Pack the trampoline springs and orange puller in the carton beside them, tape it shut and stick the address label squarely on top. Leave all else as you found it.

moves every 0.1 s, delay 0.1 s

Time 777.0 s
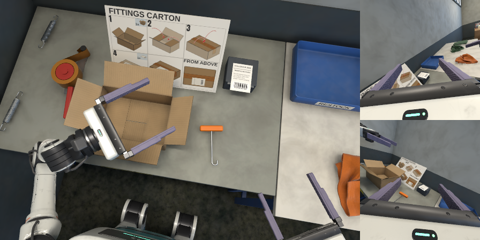C574 R569679258465507594592481535128e574745175 L488656307587507548547515413128e390714284

hold
R498503504499498499500 L493503501500499500500
R495507511496495497491 L483507504499498500500
R491511519494492495500 L470513507497496501500
R488515523492489493476 L459519510496494501490
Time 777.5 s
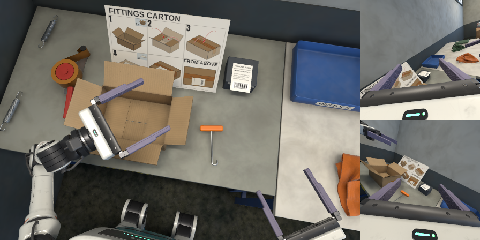C574 R567682262459513590588480543128e578742176 L481659308585509551550513414128e384717280

R486517524491487493500 L452522511496492501500
R486517523490486493464 L450522512496491501482
R488517522490485492500 L450522512495491502500
R489518521491486492485 L450522512495490502490e471512467
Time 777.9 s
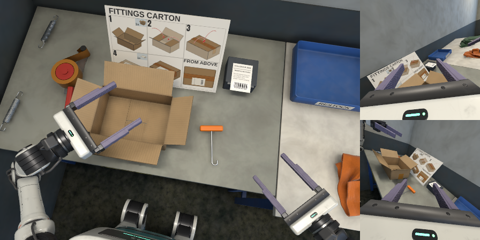C574 R562689272445529578576479561088e586734178 L462667313579512560559510420110e370722271

R488519521491486492500 L450522512495489502500e477514467
R488520522491486492485 L450523511495489502491e481514467
R489522523491486492500e514471527 L449524511494489501500e486515468
R489523524492486492500 L449524511494488501492e492516470
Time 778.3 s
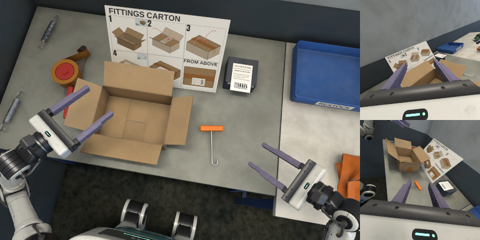C574 R557698281434547559558481579058e596718184 L440677318569519570570506429092e359728256

R488524526492486492500 L449524511494487502500
R486526527492486492500 L449525510495487502491
R485528528491486492500 L448526509495487501500
R484529528491485492500 L448526509494487501495
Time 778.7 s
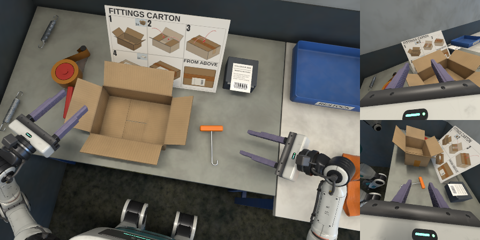C574 R551709293429561537536486592058e596712204 L418688322554526580582502443075e357735243

R484530529492485492500 L449526508494487502500
R484531530493486491500e477484548 L449527507495486502500
R484530528493487492500e478478542 L450527506495486501500
R486527525494488493500e476477538 L450527506495487501500
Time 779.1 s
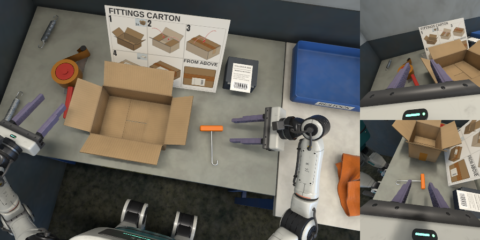C574 R544722306432572512513496599058e587707228 L395699325537534586592500460070e358741233

R491519518497492495500 L450527505495487501500
R497508508 L449527504495487501500
R500502501500500499500 L450527504495487501500
L451527504495487501500
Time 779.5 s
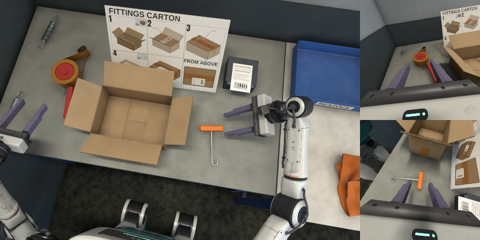C574 R541728311435576501502500600058e579701240 L373711328520541589598499479070e360745225

R500500501 L451528504495487501500
L450528503496487501500
L452527503496488501500e505504496
L455526503496488501500e503503499
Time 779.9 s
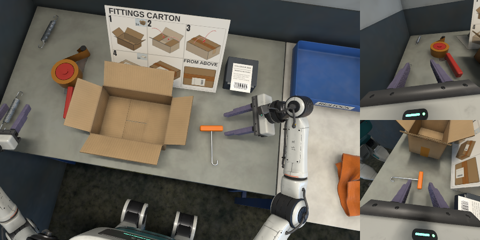C574 R541728312436576501502500600058e579701240 L351724329503547588600499498070e361746220

L467519502497491501500
L483510501498495501500
L493503500
L498501500500499500500
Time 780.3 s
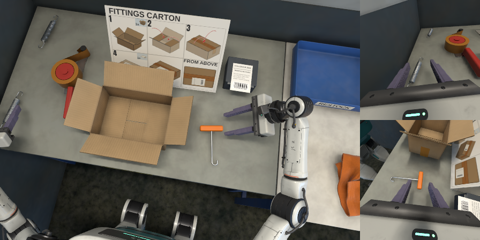C574 R541728312436576501503500600058e579701240 L339731330493550586600500508070e362747219

hold
hold
L501501501500500500494
L499506504
L496513507500500500483
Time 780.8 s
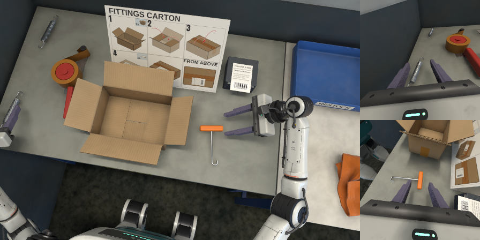C574 R541728312436576501503500600058e579701240 L339731331492550586600500509070e362747219

L494519511
L493523515500499500500
L494521518
L496516519500500500475
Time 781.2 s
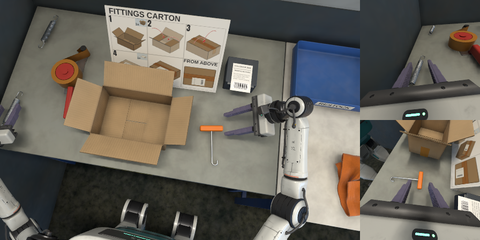C574 R541728312436576501503500600058e579701240 L336740336492550586600500509053e364748221

L498510515
L499506511
L500504506
hold
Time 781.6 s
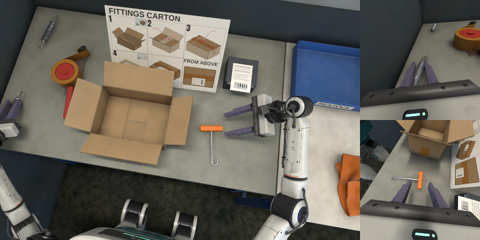C574 R541728312436576501503500600058e579701240 L336743342492550586600500509029e364748224

L500501500500500500497
L500501500500500500490
L500502500500500500490
L500502500499499499490
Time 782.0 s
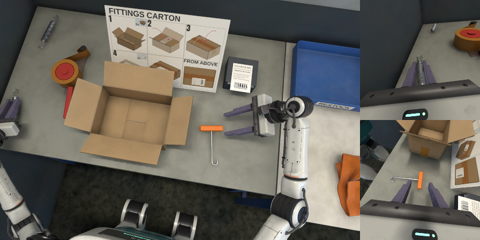C574 R541728312435576501503500600058e579701240 L336744343492550586600500509021e364748224

L500502500499499499490
L500502500500500500490
hold
hold
L500496500
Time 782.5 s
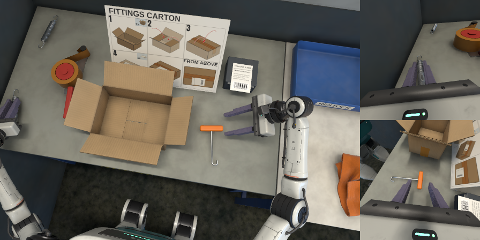C574 R541728312435576501503500600058e579701240 L336744343491550586600500510020e364748224

L502488499499501500500
L515473497496507501500
L529462494493512503500
L536460492492515504500e476474517
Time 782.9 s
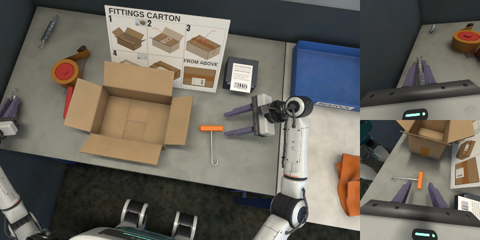C574 R541728312436576501503500600058e579701240 L338738342495552585600501506020e361745225

L539462493492516503500
L542464495491516502500
L544465495491516502500
L545468495491517502500
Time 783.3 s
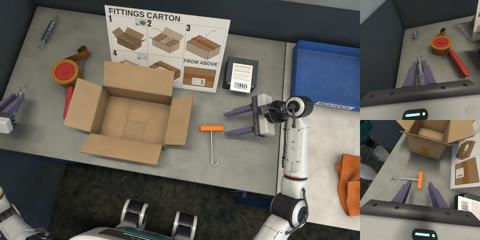C574 R541728312436576501503500600058e579701240 L355722339510563577598505482020e351732234

L547471496491517502500
L549473497492517502500
L549475497492517501500e490453521
L544479497493515500500e496461520
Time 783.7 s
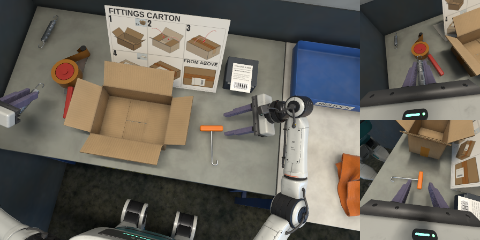C574 R541728312436576501503500600058e579701240 L376709337525573563591505458020e342712244

L539483498494513499500e504476522
L539486498495512499500e518492535
L546485498494514500500e524494540
L553485497494516500500e524484538
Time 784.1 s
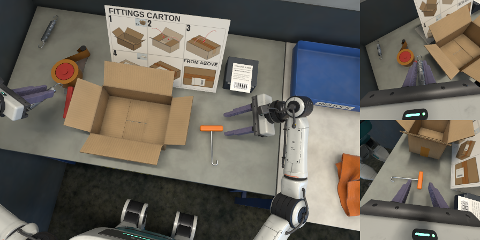C574 R541728312436577501503500600058e579701240 L396701335538580547579500438020e348700260

L555486496494516500500e522478532
L554488496495515499500e520478526
L554491496497514499500e521483523
L554494495498513498500e525491523
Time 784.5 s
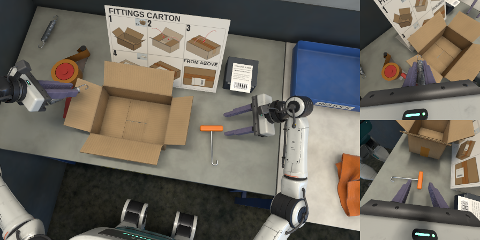C574 R541728312436576501503500600058e579701240 L417696334545584531564494423020e355693270

L554498495499513498500
L554504496501512498500
L553510496503510498500
L551515496504508498500
